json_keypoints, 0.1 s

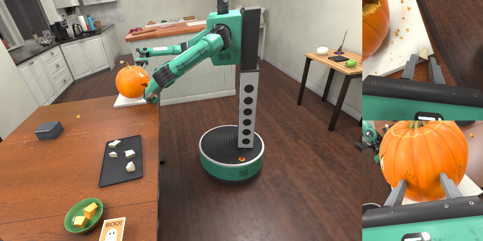R 760 -92 974, 8 90 -42, 100 -9 0, 70. L 599 143 797, 23 -75 -62, -86 14 -49, 27. Base. Camera 38 1480 1489, 22 -82 -54, -98 -18 -12
{"right": {"points": [749.9, -200.4, 1024.0, 714.6, -87.8, 973.8, 804.6, -96.0, 973.7]}, "left": {"points": [570.9, 232.6, 871.7, 578.5, 145.8, 786.0, 618.7, 139.5, 808.7]}, "base": [0.0, 0.0, 0.000]}

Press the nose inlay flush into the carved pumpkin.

{"right": {"points": [749.9, -197.2, 1023.0, 714.7, -84.7, 972.7, 804.3, -92.7, 972.5]}, "left": {"points": [569.7, 232.6, 871.7, 579.8, 145.6, 787.0, 616.6, 140.1, 807.7]}, "base": [0.0, -0.1, 0.000]}
